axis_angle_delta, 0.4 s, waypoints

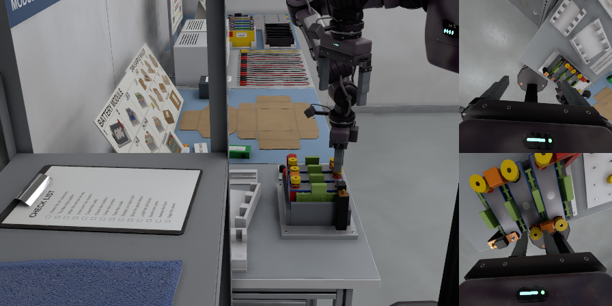R 349 -175 150, 0 0 -100, -74 -67 1, 32. L 512 -5 439, 0 0 -100, 0 -100 0, 110. Base. Camera 1296 849 829, -46 -78 -42, -86 51 -2

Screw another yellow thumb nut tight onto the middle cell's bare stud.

right position: 0.0 0.0 0.0; rotation: 0.00 0.00 1.00 54.2
left position: 0.0 0.0 0.0; rotation: -0.14 -0.92 -0.36 0.1
